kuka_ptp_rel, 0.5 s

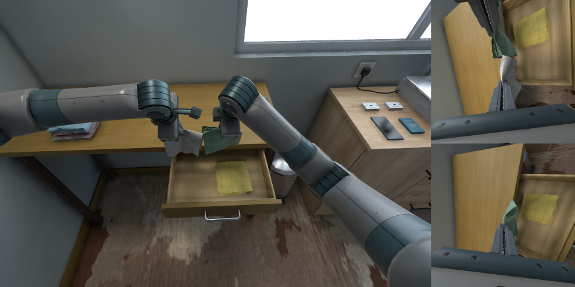R joints 47 14 -45 112 27 -110 -36, 649 -53 973, 48 8 -87, -88 0 -48, 3. L joints 80 33 -90 115 52 -81 -6, 645 93 972, 47 -8 -88, -88 0 -48, 3. Torso joints 767. Base. Head -3 49. Camera 134 -3 1489, 66 -3 -75, -5 -100 0

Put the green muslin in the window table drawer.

R: PTP_REL {A1 -5.66, A2 5.66, A3 -1.09, A4 1.33, A5 -1.23, A6 6.96, A7 -0.66}
R: GRIP(0.1)
L: PTP_REL {A1 -4.82, A2 -4.54, A3 -2.62, A4 -2.56, A5 -6.30, A6 0.75, A7 3.56}
L: GRIP(5.8)
